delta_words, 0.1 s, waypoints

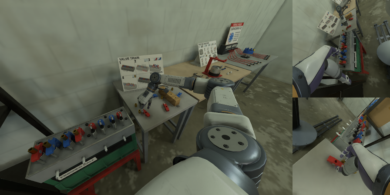R -5 499 465, 0 100 1, -77 0 -64, 20, tips 15 22 125, 15 71 125, 6 43 74, -10 40 66, -21 39 60. L -449 230 9, 0 100 1, -50 0 -87, 96, tips 15 12 123, 21 -106 124, 4 -106 125, -13 -107 122, -28 -104 102. Base. Head -40 40. Camera 550, 0 65 76, 100 0 0

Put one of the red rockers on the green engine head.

R left 1 down 31 near 3 close 1t500500500i500500500m500500499r500500500l500500500 L away 1 B500500500 E501500
